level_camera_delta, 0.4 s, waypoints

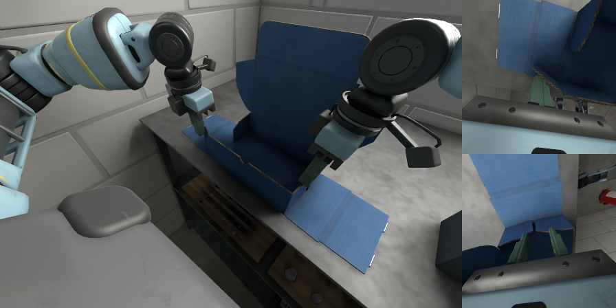R 158 267 223, -16 99 5, -70 -8 -71, 40. L -81 283 380, 9 99 9, 70 0 -71, 0. Base. Head 37 44. Camera 343, 0 70 72, 100 0 0

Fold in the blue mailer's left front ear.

R500512500499500500501 L559501500497500504500
